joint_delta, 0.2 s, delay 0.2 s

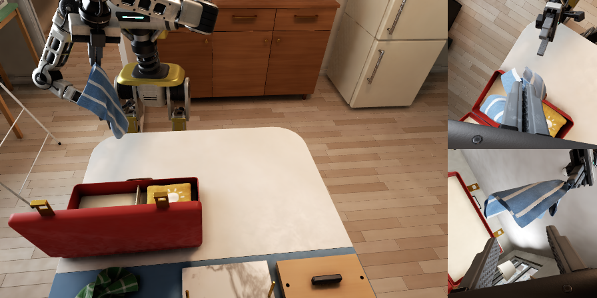R joints 19 35 -82 102 -113 -75 44, 370 -62 215, 76 29 58, -50 -31 81, 59. L joints 106 10 -75 66 114 -102 -90, 454 -23 452, -14 -29 -95, -45 87 -20, 3. Torso joints 474. Base. Camera 1200 312 841, -73 2 -68, 0 100 3

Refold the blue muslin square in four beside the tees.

R500460513481499493463495 L500500500500500500500501 B500500500
